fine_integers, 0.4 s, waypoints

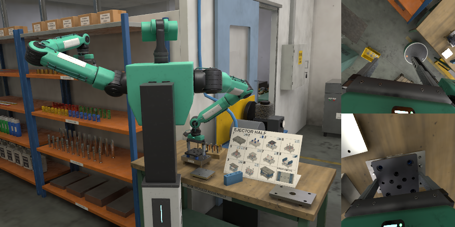R 449 -156 90, -1 0 -100, 57 82 0, 110. L 301 504 642, 0 0 -100, 0 -100 0, 110. Base. Camera -1424 -196 773, 97 11 -22, 10 -99 -4
44888,-15553,8957,-9302,-29948,-6,11000,30092,50440,64204,31398,-1,-32,11000,0,0,0

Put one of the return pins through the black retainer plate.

44868,-15579,10435,-9309,-29957,-21,11000,30094,50420,64233,31404,0,-26,11000,11,24,1
